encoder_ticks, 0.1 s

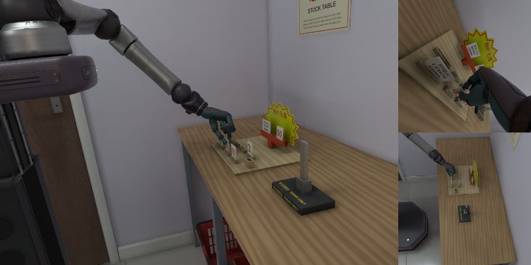R joints -70 90 -41 86 -41 13 97, 539 187 826, 9 -49 -87, 100 3 9, 0, tips 15 38 125, 16 55 126, 6 43 74, -10 40 66, -21 39 59. Torso joints 853. Camera 277 -696 1141, 17 94 -29, 97 -21 -10
1254,3076,1578,3029,1587,2201,3152,0,15,38,125,16,55,126,6,43,74,-10,40,66,-21,39,59,853

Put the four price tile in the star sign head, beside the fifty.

1254,3080,1578,3025,1588,2201,3154,0,15,42,125,17,51,125,6,44,74,-10,40,65,-21,39,59,853
